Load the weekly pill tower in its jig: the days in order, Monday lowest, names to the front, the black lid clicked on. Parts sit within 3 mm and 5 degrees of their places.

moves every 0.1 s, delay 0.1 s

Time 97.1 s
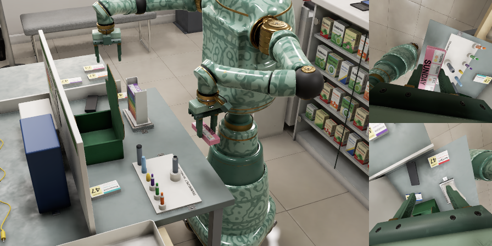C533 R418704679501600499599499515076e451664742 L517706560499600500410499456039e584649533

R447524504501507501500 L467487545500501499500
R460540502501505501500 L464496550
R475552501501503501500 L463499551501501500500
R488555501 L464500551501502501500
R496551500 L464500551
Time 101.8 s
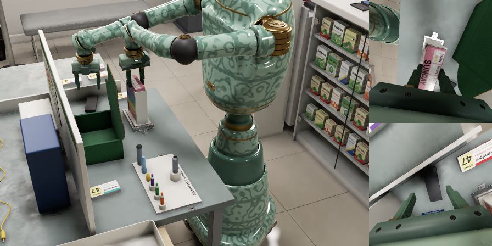C533 R400738680500600500600500506076e453681729 L454714647500600500407500463039e502653593

R506533494 L500513500
R505535495 L500509500
R503530498
R501521499 L501501500
R500511500
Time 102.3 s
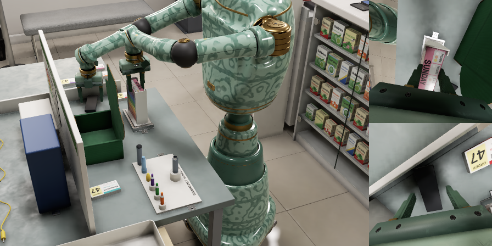C533 R402754678501600500600499507076e456687724 L454719647500600500407500463039e502655593

hold
hold
hold
R501500500500499500460 L500501500500501500531
R501500500500499500460
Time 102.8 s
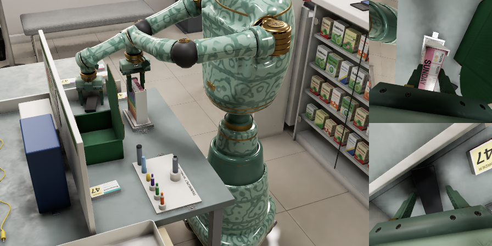C533 R402756678500600500600500507058e456688724 L454719647500600500407500463069e502656593

R500499500500500500460 L501500500500500500500
R500499500500500500460
R500499500500500500490
R501499500500500500490
R501499500500500500490 L500498500
L500497500
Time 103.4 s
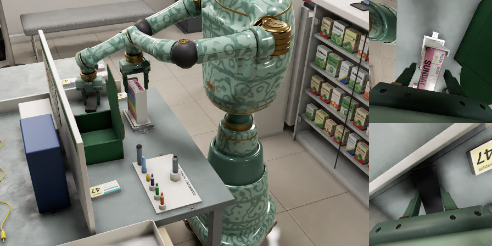C533 R402756678500600500600499507046e456688724 L454719647500600500407500463070e502656593

L500491501
L501484500
L503473497
L507464492
R501495498 L516466480500499500500
